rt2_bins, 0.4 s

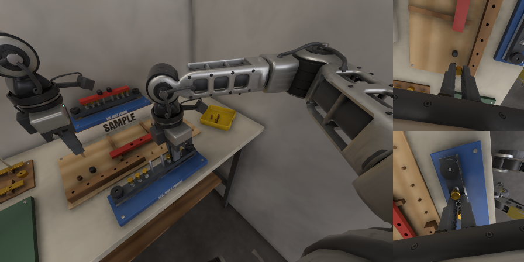R 401 -73 49, 0 0 -100, -94 -33 0, 9. L 460 149 109, 0 0 -100, -94 -33 0, 11. Base. Camera 118 -30 386, 70 -27 -67, -36 -93 0

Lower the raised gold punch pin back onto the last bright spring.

0 128 128 128 128 128 128 205 128 128 128 128 128 128 254 128 128 128
